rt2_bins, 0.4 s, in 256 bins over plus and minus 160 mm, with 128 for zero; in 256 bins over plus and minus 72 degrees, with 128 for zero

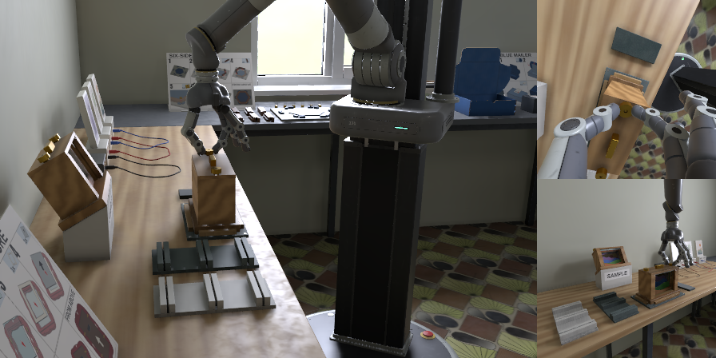R 262 -397 178, -1 2 -100, -76 65 2, 18, tips 0 -23 175, 30 95 176, 0 18 177, -30 94 176. Base. Camera 1735 382 596, -88 -36 -29, -39 92 2

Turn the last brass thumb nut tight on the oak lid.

0 128 128 128 128 128 125 250 128 128 128 128 128 128 128 128 128 128 128 128 128 128 128
